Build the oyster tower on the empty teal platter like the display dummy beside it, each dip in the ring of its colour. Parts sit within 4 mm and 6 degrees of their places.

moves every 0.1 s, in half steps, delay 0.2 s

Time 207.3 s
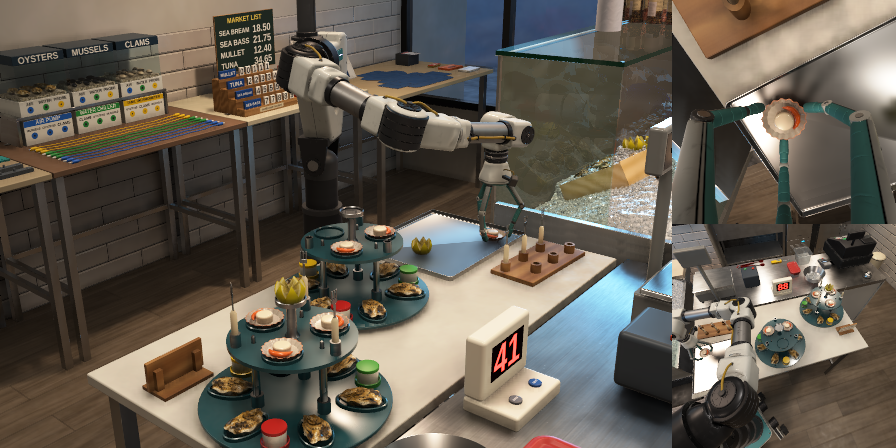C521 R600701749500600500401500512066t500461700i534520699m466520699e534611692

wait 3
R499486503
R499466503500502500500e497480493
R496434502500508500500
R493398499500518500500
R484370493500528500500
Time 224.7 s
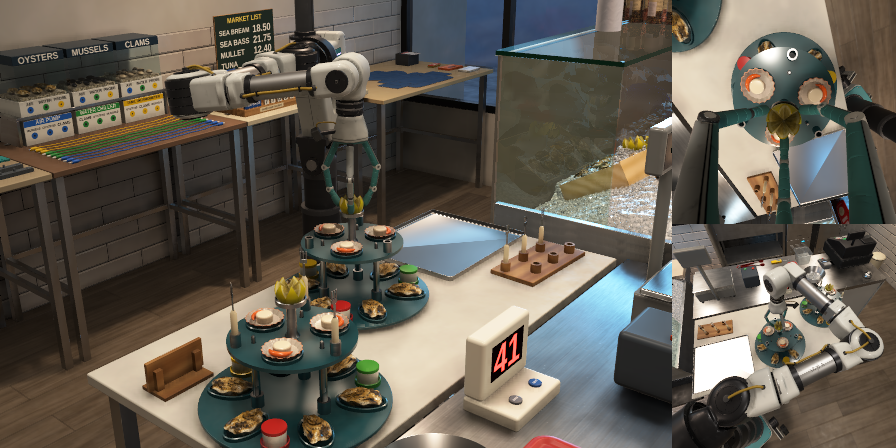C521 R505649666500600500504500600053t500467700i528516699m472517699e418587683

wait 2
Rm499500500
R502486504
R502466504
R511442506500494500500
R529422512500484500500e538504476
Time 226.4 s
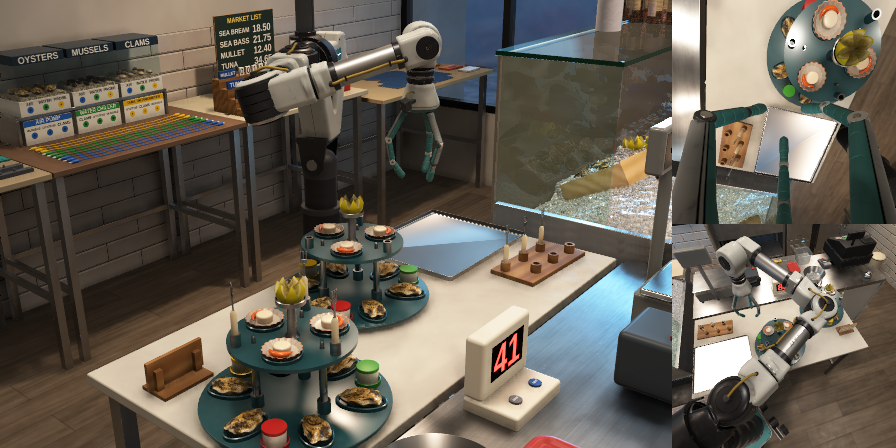C521 R546635677499600500441500580061t500463699i532518699m468518699e462587667

R645528546499422498500
R642544545499424498500e628504523
R632564541499426498500e615508528
R617586536499428498500
R592606529499434498500
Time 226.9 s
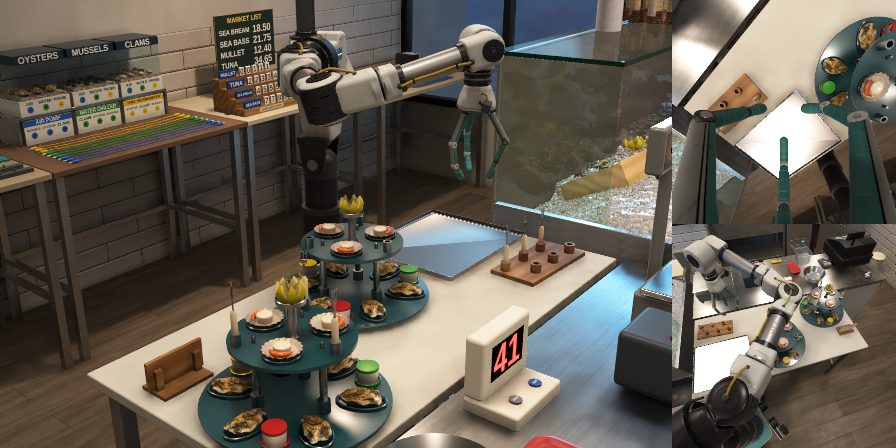C521 R578639687499600500406499535061t500463699i532518699m468518699e494589669

R565618521499440498500
R538610513499452498500
R518588508499464498500
R506556504499478498500
R500528504499488498500
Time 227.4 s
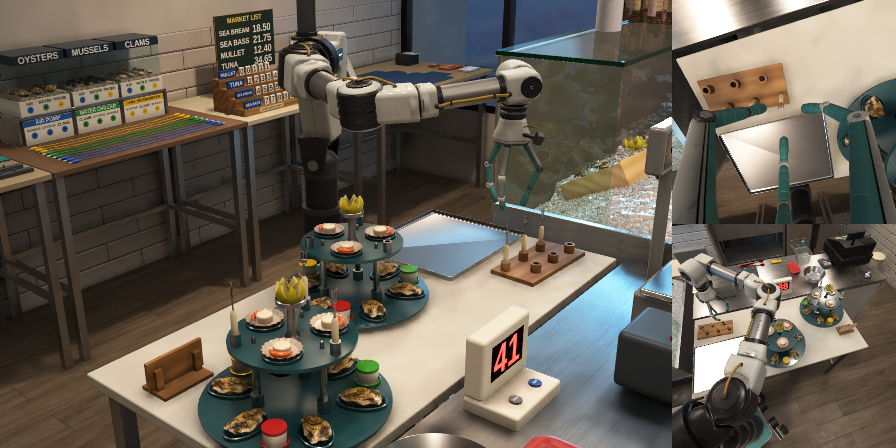C521 R597661692499600500401499489061t500463699i532518699m468518699e511595674

hold
hold
hold
hold
hold
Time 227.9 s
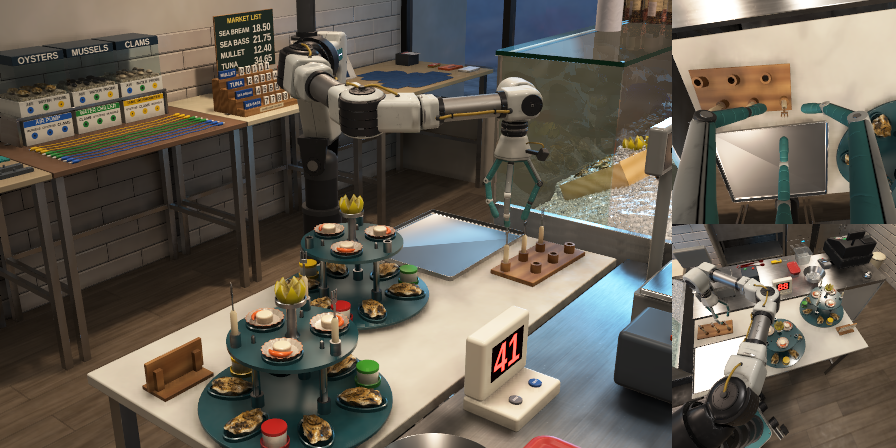C521 R598669693500600500402500479061t500463699i532518699m468518699e511598675

hold
hold
hold
hold
R496496502
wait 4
R499514503t500506500i495497500m505497500
R499532503t500511500i491495500m510495500
R499558503t500512500i490494500m510494500
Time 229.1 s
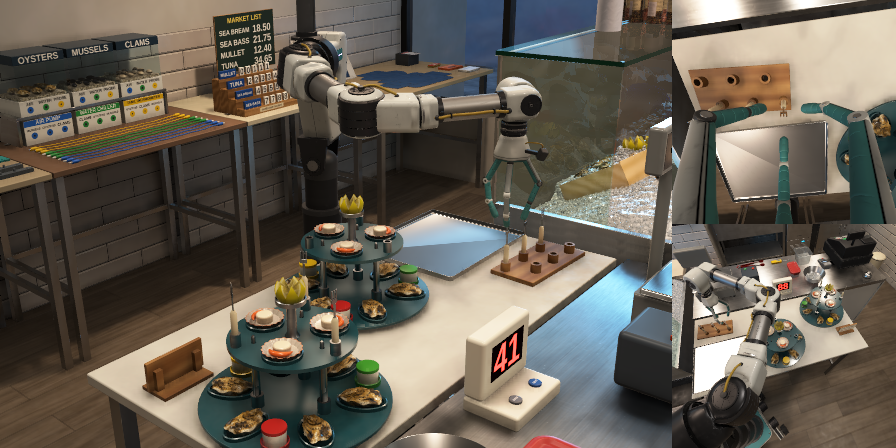C521 R598669692500600500402500479061t500463699i532518699m468518699e511598675

R499576503t500506500i495497500m505497500
R499588503t500503499i496498499m504498499
R497590503t500502500i499499500m502499500
R499574503t500501500m501499500
R499554503t500502500i498499500m502499500
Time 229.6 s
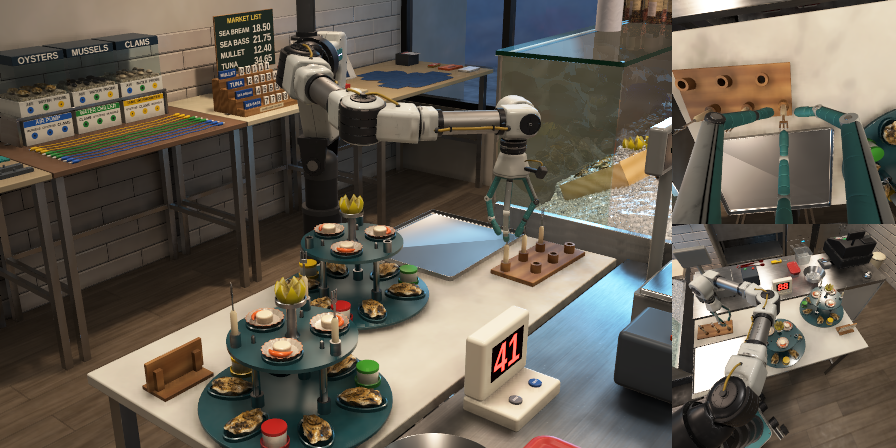C521 R598681692499600500402499479036t500476699i521512699m479512699e511603675

R499530503i499500500m501499500
Ri498499500m502499500
Rt500502500i497498500m503498500
Rt500500501i500500501m501500500
Rt500502500i498499500m503499500
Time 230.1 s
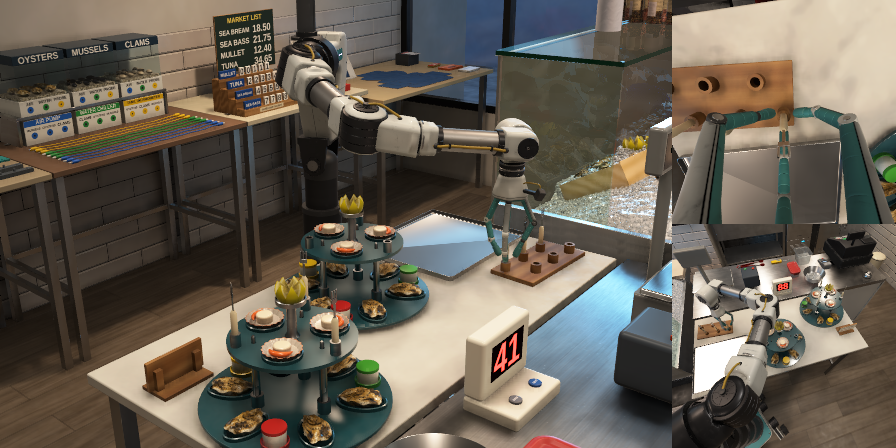C521 R598693692500600500402499479031t500479699i519511699m481511699e511607676

Rt500501500i500500501m499500500
Rt500501500i499500500
Rt500499500
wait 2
R500498504t500505500i497498500m504498500
hold
Rt500499500i499499500m500501500
Rt500502499i496497498m503498499
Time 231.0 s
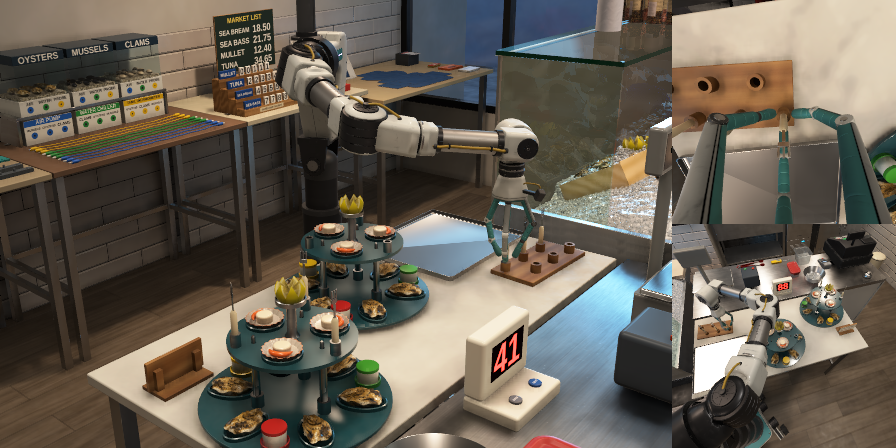C521 R598693692500600500402500479026t500481699i516510700m483509699e511607676

Rt500501500i499499500m501499500
Rt500503499i497498499m503498499
Rt500501500m502499500
Rt500502500i497499500
Rt500502501i498499501m502499501
Rt500503501i498499501m502499501
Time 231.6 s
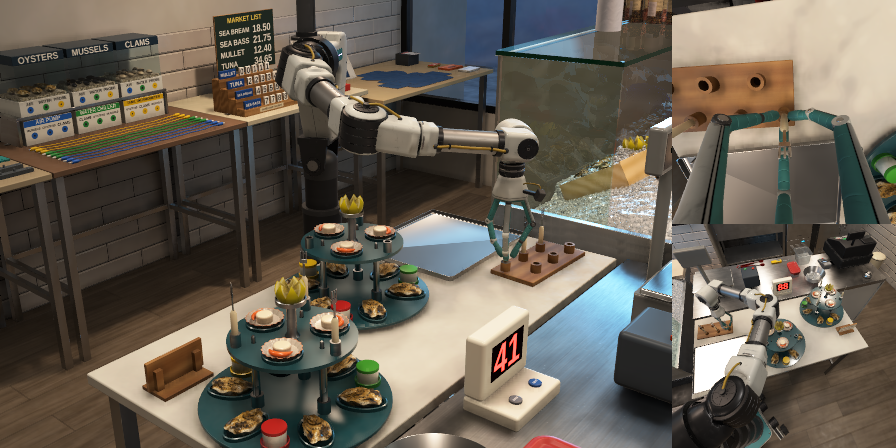C521 R598693692500600500402500479015t500485699i511506698m488507698e511607676

Rt500504501i497498501m503498501
Rt500505500i496498500m504498500
Rt500502500i499500500m501500500
Rt500505498i494496497m506497497
Rt500508496i489493495m512493495
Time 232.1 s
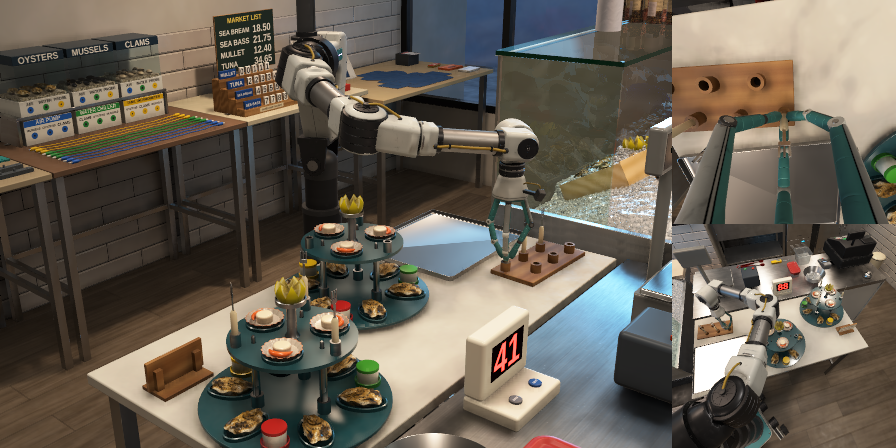C521 R598693692500600500402500479009t500490700i509505700m490506700e511607676

Rt500508496i488493495
Rt500508497
hold
R497486503t500507498
R497470503
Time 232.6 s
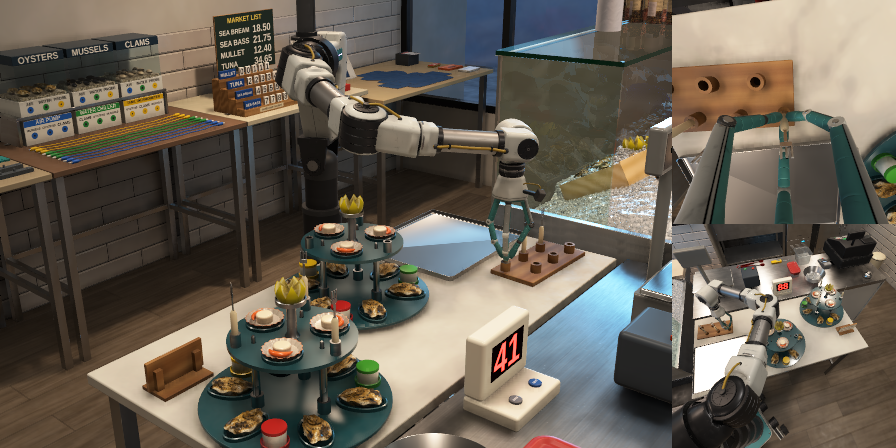C521 R598693692500600500402500479007t500491699i508505699m490505699e511607676

R497444503500498500500
R497422503500494500500
R494394502500488500500
R487370501500482500500e488444488
R474354495500478500500e476440484
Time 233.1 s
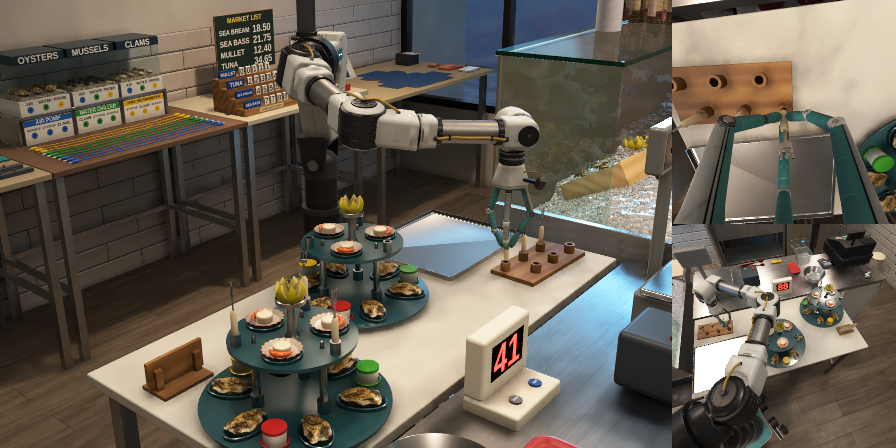C521 R598684692500600500403500477007t500490699i508505699m490505699e511605675

R458350492500474500500
R438354487501472502500
R421364481501470502500
R403380475501468502500
R386396471501466502500
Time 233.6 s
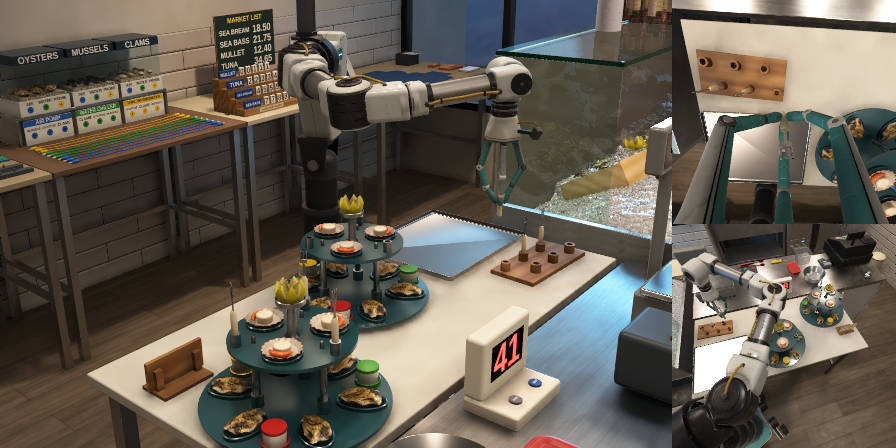C521 R590654690500600500408500460007t500490699i508505699m490505699e505593672

R371414467501466502500
R362430464501466502500
R357448462501466502500
R352462462499466503500
R349474460499466503500
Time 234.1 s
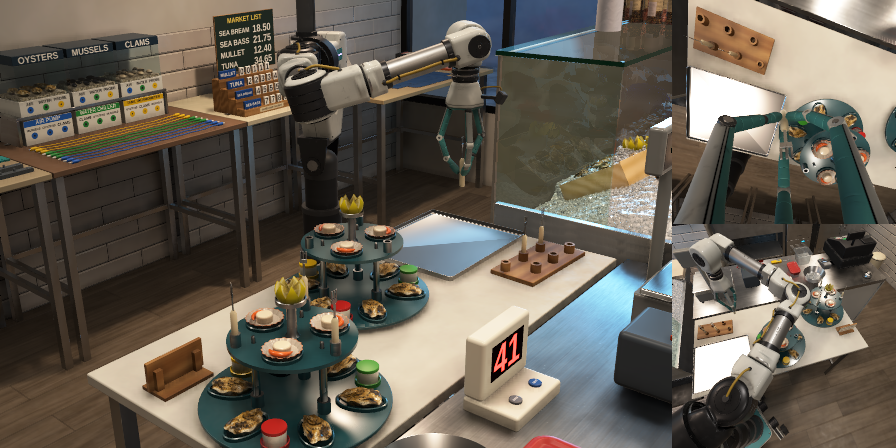C521 R565635683500600500421500439007t500490699i508505699m490505699e484587667

R347484459499466503500
R347492459501466502500
R348496461501466502500
R348498461501466502500e347506548
R348496461500466500500e353510558
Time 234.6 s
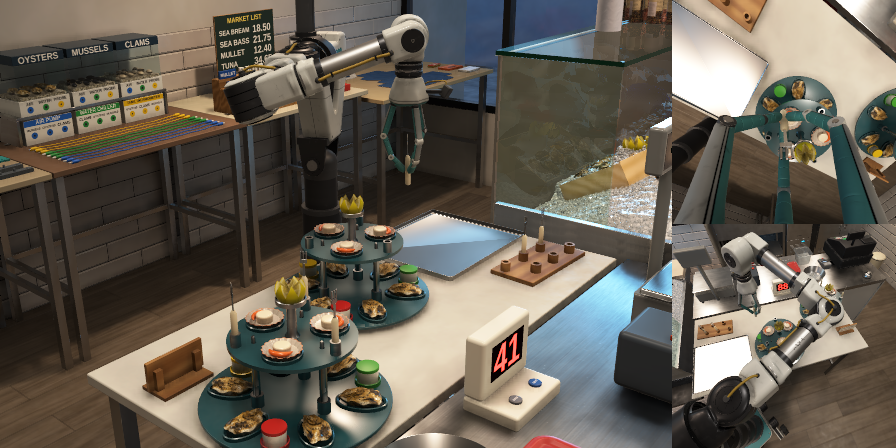C521 R533631673500600500439500421007t500490699i508505699m490505699e453587668

R350500460500468500500e355494573
R350504460501468502500i488495496m512495496e358466585
R349516460501470502500e362436600
R355530463499470503500e375436606
R379556468498474501500
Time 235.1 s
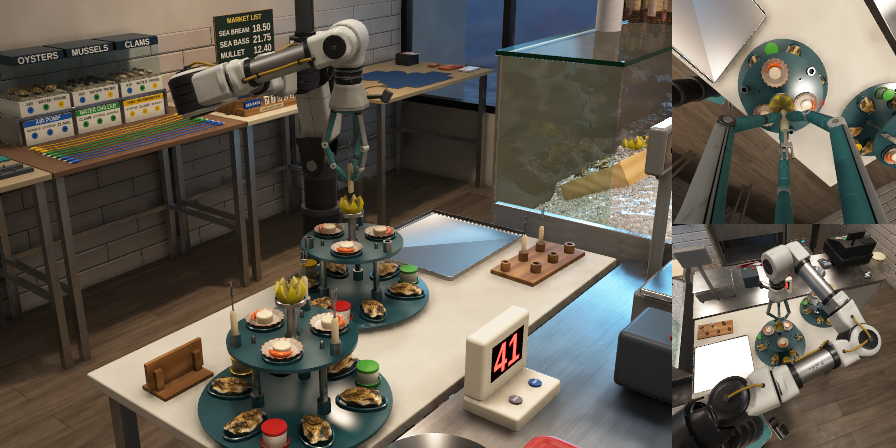C521 R501632664500600500459500409007t500491699i508505700m490505699e421586681

R415584479498480501500
R453594487500486500500
R482584494
R495558498
R501530502
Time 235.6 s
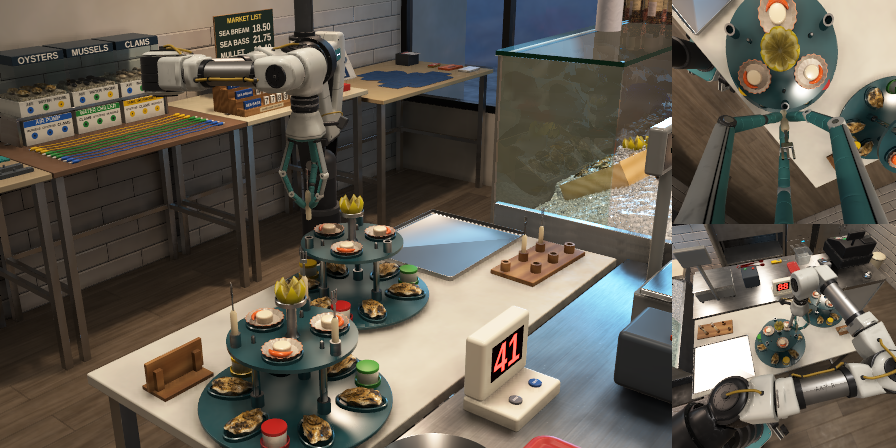C521 R481646658500600500474500403007t500491699i508505700m490506700e402578698

hold
hold
hold
hold
hold
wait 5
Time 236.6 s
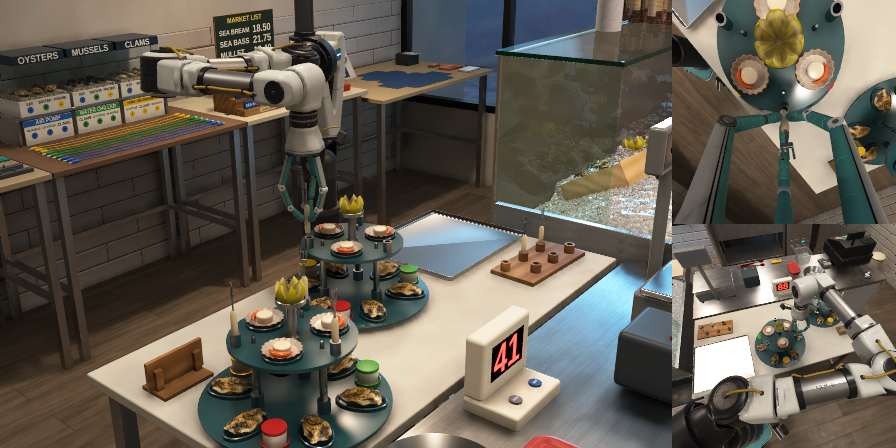C521 R480652658500600500475500403007t500491699i508505700m490506700e401579699

R503498503
R505498502t500506498i488494494m512494495
hold
hold
R501498502
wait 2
R501500502
R501504502
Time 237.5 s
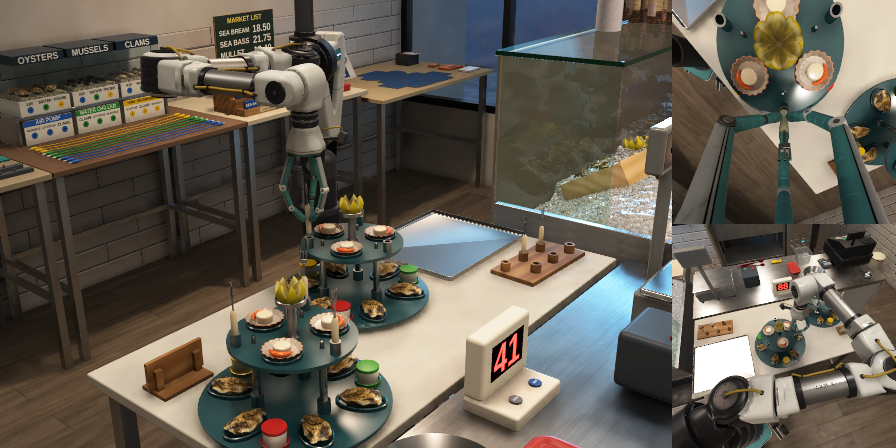C521 R481652658500600500475500403007t500491699i508505699m490505699e401579699

R501506502
R503508501
R503506501
R503504501
R501504502
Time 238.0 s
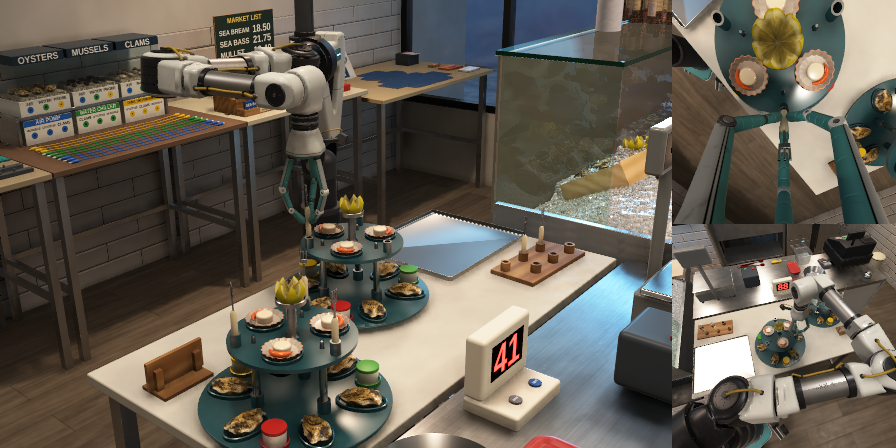C521 R481654657500600500475500403007t500491699i508505699m490505699e401579699

R501504502
R501504502
R502504504e499510498
R502506504
R502508504500498500500
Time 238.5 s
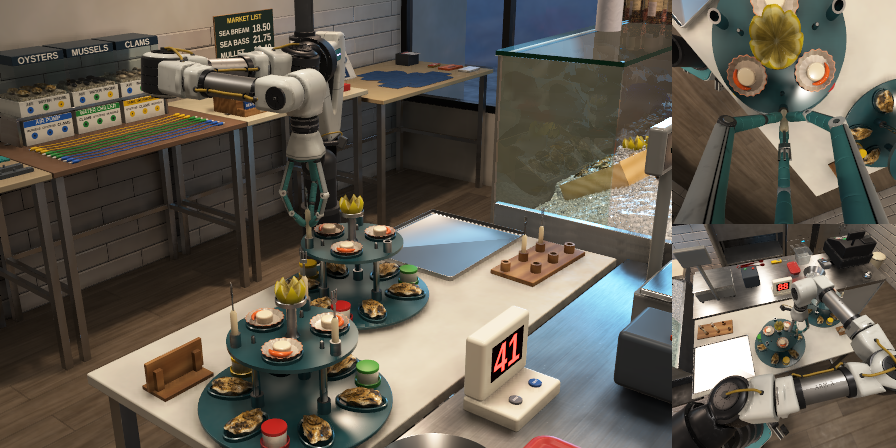C521 R481655657500600500475500403007t500491699i508505699m490505699e401579699

R501510502
R501512502
R501512502
R501512502
R502512504
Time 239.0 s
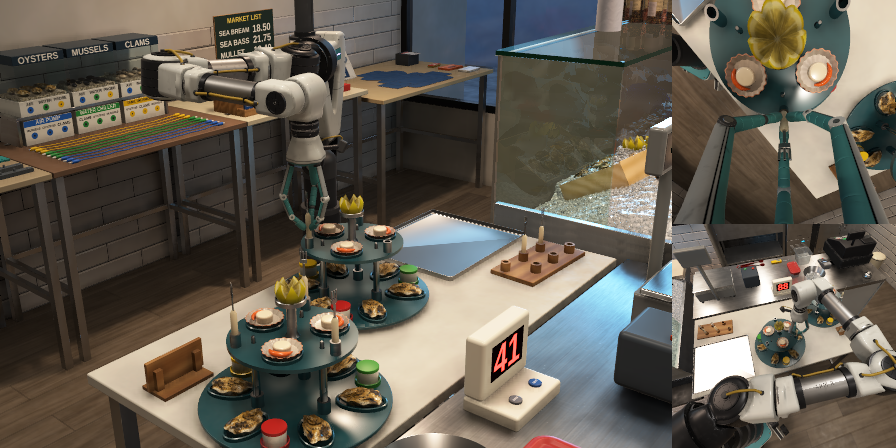C521 R481657657500600500476500403007t500491699i508505699m491505699e401580698

R502512504
R501510502
R501508502
hold
Ri488495496m513495495
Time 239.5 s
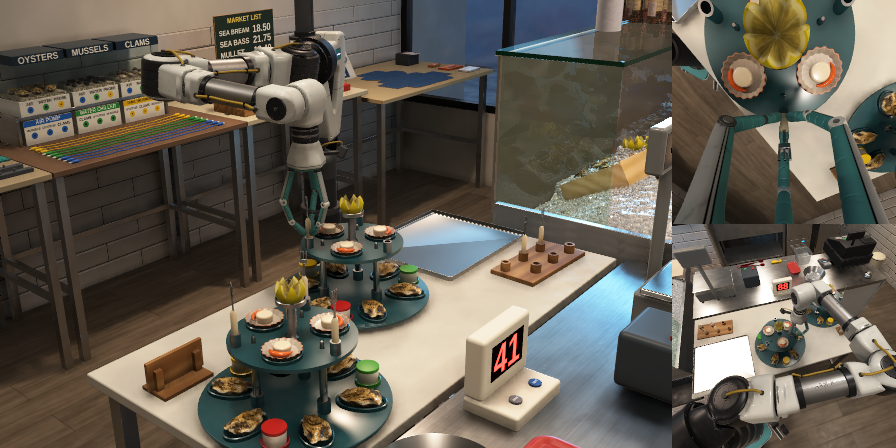C521 R481660657500600500476500403007t500491699i508505699m491505699e401580698

hold
R501500502
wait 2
Rt500503499i494497498m506497498
Rt500501500i500500501m500500501
Rt500499500i501501500m499501500
Rt500498500i501501500m499501500
Rt500498500i501501499m499501499
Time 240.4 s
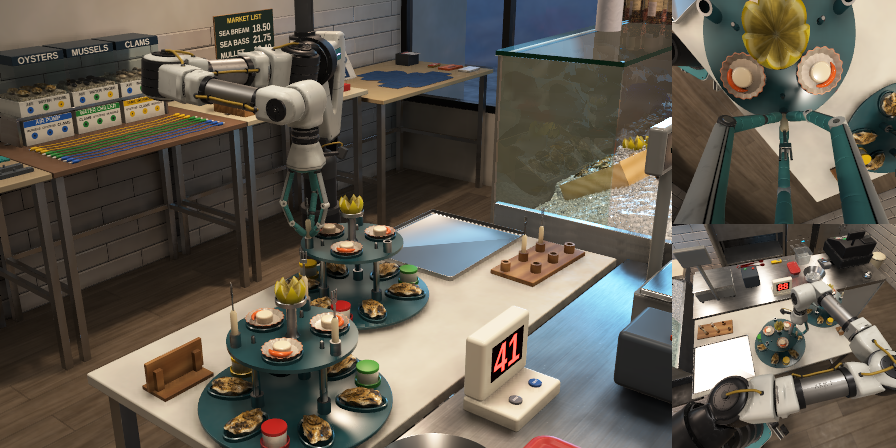C521 R481661657500600500476500403009t500490699i509505700m490506700e401580698

Rt500497500i502501500m498501500
Rt500492500i507504500m493504500
R502498504t500491500i508504500m492504500
Ri506503500
Rt500497500
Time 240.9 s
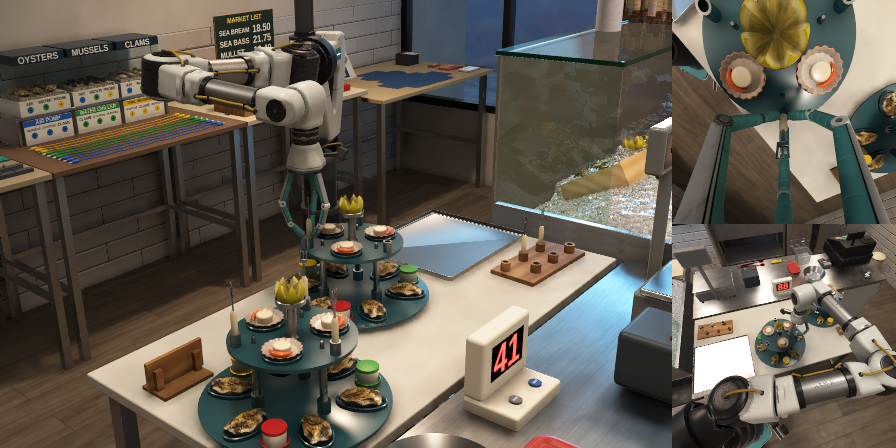C521 R481661657500600500476500403018t500484699i513508699m486508700e401580698

Ri501501500
hold
R501486502
R501466502
R501434502e502498499
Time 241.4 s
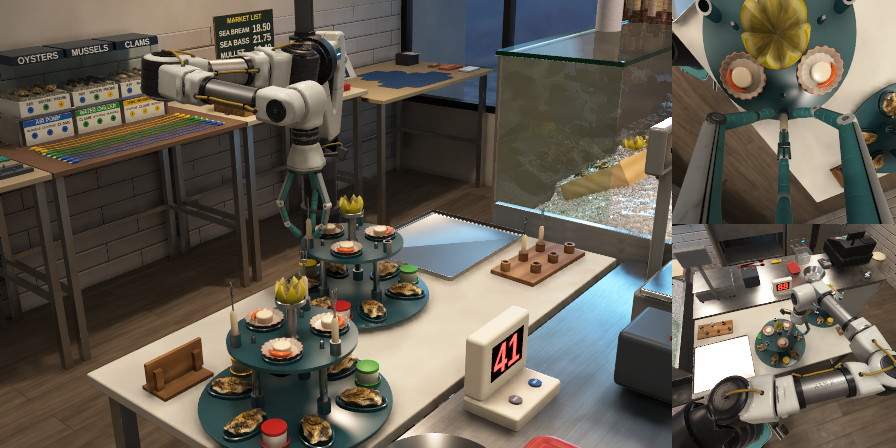C521 R481661657500600500476500403032t500478699i519511699m481511699e401580698

R502400504e502494499
R511376506500502500500e508490492
R524364512500506500500
R557384524500512500500e543466463
R598424539501516502500e566470440
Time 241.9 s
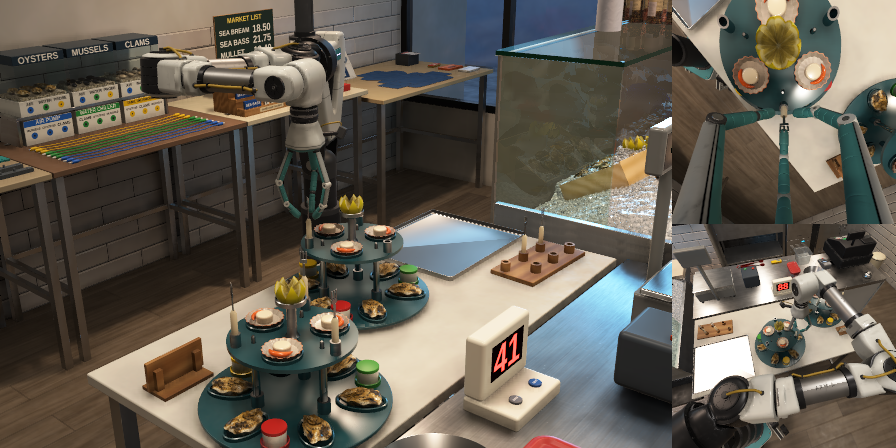C521 R481647657500600500475500403032t500478699i519511699m480511699e401579699

R634466551501522502500
R651490557500524500500
R654498558500526500500
R653498560500528500500
R653498560500530500500
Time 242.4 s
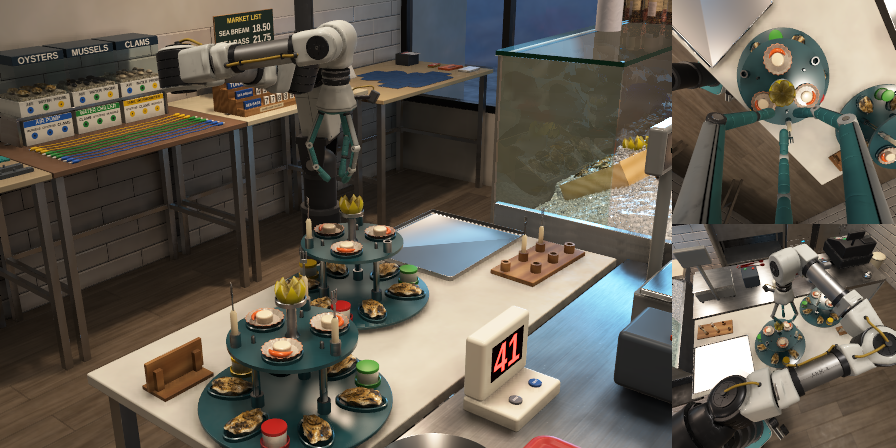C521 R501632665500600500464500407032t500478699i519511699m480511699e416575686

R653498560499530498500
R653500560499532498500
R652498563499532498500e674564460
R652498563499532498500e675550478
R652500563499532498500e668532493
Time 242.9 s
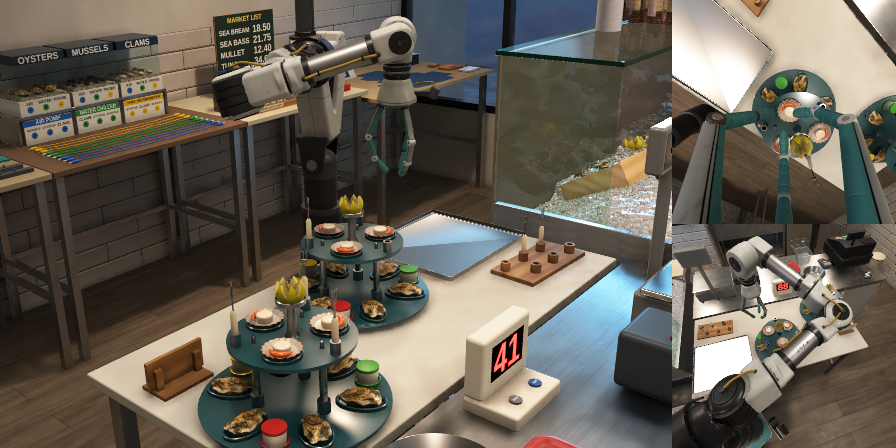C521 R533632677499600500445500417032t500478699i519511699m480511699e450586669

R651506561499532498500e656506505
R649510562499532498500
R648518560499530498500e629472520
R646526559499530498500e624476529
R642536556497530499500
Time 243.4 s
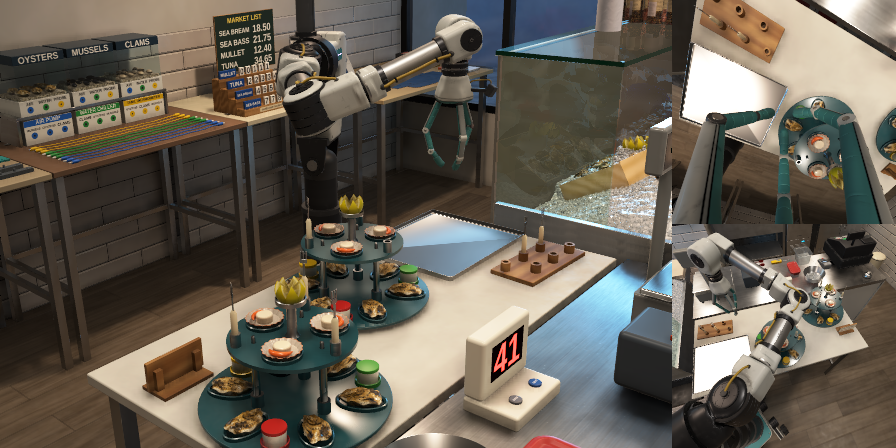C521 R566633689499600500427500432032t500478699i519511699m480511699e487593667

R638550556499530498500
R630570552499528498500
R619588548499528498500
R597604540498526496500
R571618531498522496500
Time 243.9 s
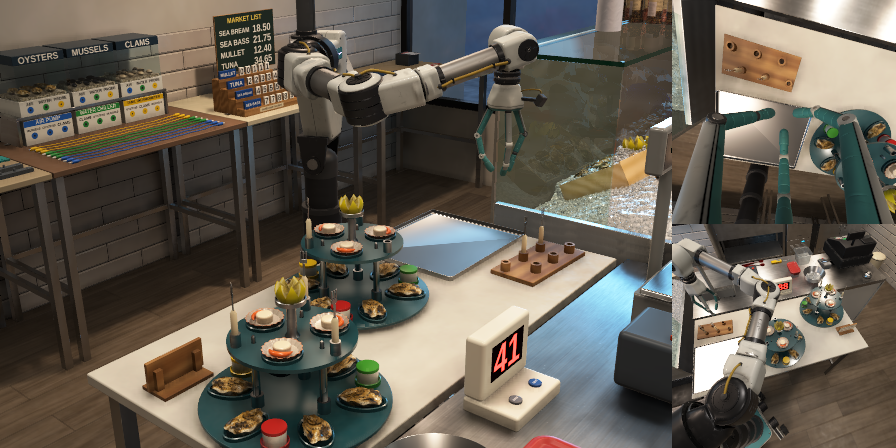C521 R596642701499600500414499450032t500478699i519511699m480511699e515592676

R545610520498518496500
R522590511499514498500
R509558505499510498500
R502530504
hold
